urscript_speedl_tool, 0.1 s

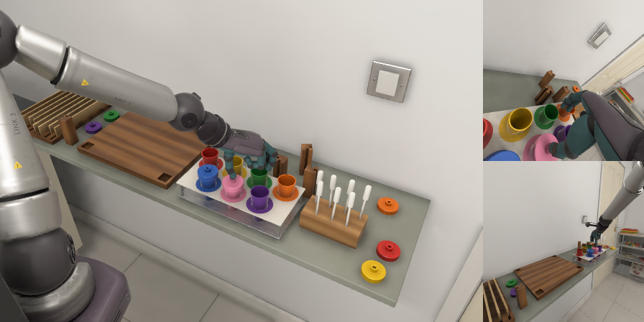R 16 640 759, 12 99 4, 96 -13 26, 69, tips 14 5 124, 24 88 125, 7 89 125, -10 40 66, -21 39 59. Base. Camera 762, 0 63 78, 100 1 0

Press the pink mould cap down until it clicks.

speedl(in_tool([-0.001, 0.020, -0.112, 0.00, 0.00, 0.00]), a=5)
rq_move(74)
set_thumb([0.004, 0.013, 0.003])
set_index([0.000, 0.000, 0.000])
set_middle([0.000, 0.000, 0.000])
set_ring([0.000, 0.000, 0.000])
set_little([0.000, 0.000, 0.000])
set_base([0.000, 0.000, 0.00])
